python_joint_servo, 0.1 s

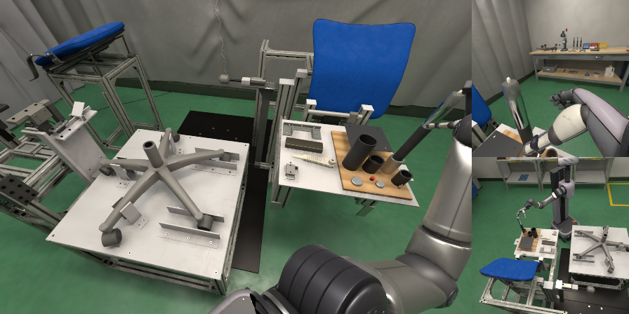R joints 143 133 98 104 20 88 -91, 107 -720 267, 55 -56 -61, -72 -70 0, 81, tips 13 -8 104, 18 86 105, 3 87 105, -10 87 102. Torso joints 609. Base. Head -35 48. Camera 113 -48 581, 55 -38 -74, -57 -82 0
arm.servo_j([2.503, 2.323, 1.716, 1.823, 0.350, 1.537, -1.596])
arm.gripper.move(0.081)
arm.move_thumb(0.013, -0.008, 0.104)
arm.move_index(0.018, 0.086, 0.105)
arm.move_middle(0.003, 0.087, 0.105)
arm.move_ring(-0.010, 0.087, 0.102)
torso.move(0.609)
base.move(0.000, 0.000, 0.000)
head.move(-0.612, 0.838)

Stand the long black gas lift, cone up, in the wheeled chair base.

arm.servo_j([2.499, 2.248, 1.680, 1.729, 0.327, 1.510, -1.563])
arm.gripper.move(0.060)
arm.move_thumb(0.013, 0.004, 0.105)
arm.move_index(0.018, 0.074, 0.106)
arm.move_middle(0.003, 0.075, 0.105)
arm.move_ring(-0.010, 0.075, 0.102)
